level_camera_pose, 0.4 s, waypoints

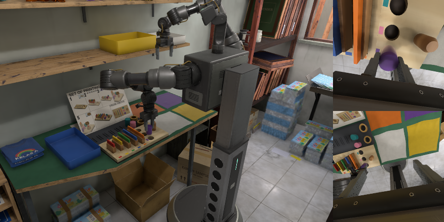R -5 405 1591, 0 100 0, 72 0 69, 110. L -94 796 1319, 0 100 0, 71 0 70, 39. Base. Camera 895, 1 46 89, 100 -2 0
R499601648500600500572500569110 L476699580500600500571500570039 B500500500

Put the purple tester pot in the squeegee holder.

L480703576500600500571500571033
